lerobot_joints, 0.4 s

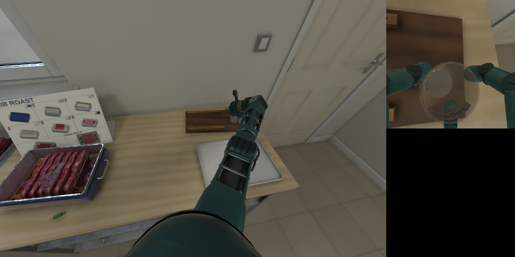R joints 28 63 37 46 -74 70, 745 -264 82, 53 -22 -82, -40 -91 -2, 51, tips 0 -36 152, 23 14 150, -33 19 152. Torso joints 545. Base. Head 0 47. Camera 110 0 639, 68 0 -73, 0 -100 0
{"j1.pos": 28.4, "j2.pos": 63.5, "j3.pos": 36.7, "j4.pos": 45.6, "j5.pos": -74.4, "j6.pos": 70.3, "grip.pos": 34, "thumb_x.pos": 0.0, "thumb_y.pos": -35.8, "thumb_z.pos": 151.7, "index_x.pos": 23.4, "index_y.pos": 13.5, "index_z.pos": 150.1, "middle_x.pos": -33.0, "middle_y.pos": 19.0, "middle_z.pos": 151.9, "t1.pos": 544.7, "forward.pos": 0.0, "left.pos": 0.0, "turn_left.pos": 0.0, "pan.pos": 0.0, "tilt.pos": 47.1}

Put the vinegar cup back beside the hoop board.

{"j1.pos": 28.4, "j2.pos": 63.4, "j3.pos": 34.8, "j4.pos": 46.0, "j5.pos": -73.0, "j6.pos": 68.9, "grip.pos": 24, "thumb_x.pos": 0.0, "thumb_y.pos": -21.8, "thumb_z.pos": 147.7, "index_x.pos": 13.6, "index_y.pos": 7.8, "index_z.pos": 146.2, "middle_x.pos": -14.8, "middle_y.pos": 9.0, "middle_z.pos": 145.9, "t1.pos": 544.7, "forward.pos": 0.0, "left.pos": 0.0, "turn_left.pos": 0.0, "pan.pos": -0.1, "tilt.pos": 47.1}
